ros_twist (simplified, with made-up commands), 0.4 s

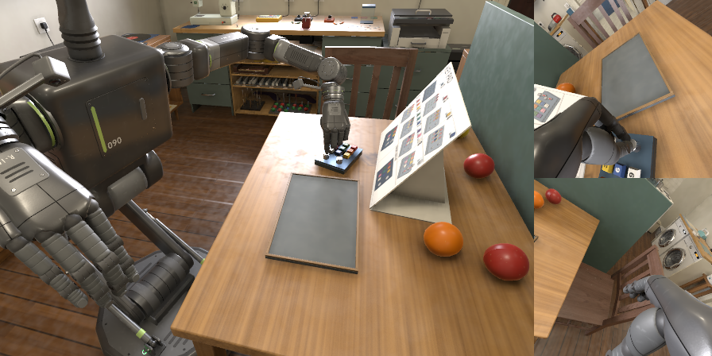R 410 -293 289, 0 0 -100, 100 0 0, 96, tips 15 -12 123, 21 106 124, 4 106 125, -13 107 122, -28 104 102. L 442 398 61, 0 0 -100, -48 87 0, 0, tips 15 -41 125, 16 -54 126, 7 -44 75, -10 -40 66, -21 -39 59. Camera 704 -387 560, -42 68 -60, 87 50 -4

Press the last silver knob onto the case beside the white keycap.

right_twist: {linear: {x: 0.000, y: 0.000, z: 0.000}, angular: {x: 0.00, y: 0.00, z: 0.00}}
right_gripper: {position: 0.096}
right_thumb: {thumb_x: 0.000, thumb_y: 0.000, thumb_z: 0.000}
right_index: {index_x: 0.000, index_y: 0.000, index_z: 0.000}
right_middle: {middle_x: 0.000, middle_y: 0.000, middle_z: 0.000}
right_ring: {ring_x: 0.000, ring_y: 0.000, ring_z: 0.000}
right_little: {little_x: 0.000, little_y: 0.000, little_z: 0.000}
left_twist: {linear: {x: -0.004, y: 0.007, z: -0.029}, angular: {x: 0.00, y: 0.00, z: 0.00}}
left_gripper: {position: 0.000}
left_thumb: {thumb_x: 0.001, thumb_y: -0.008, thumb_z: -0.002}
left_index: {index_x: 0.002, index_y: 0.005, index_z: -0.002}
left_middle: {middle_x: 0.000, middle_y: 0.000, middle_z: -0.012}
left_ring: {ring_x: 0.000, ring_y: 0.000, ring_z: -0.008}
left_little: {little_x: 0.002, little_y: 0.000, little_z: -0.008}
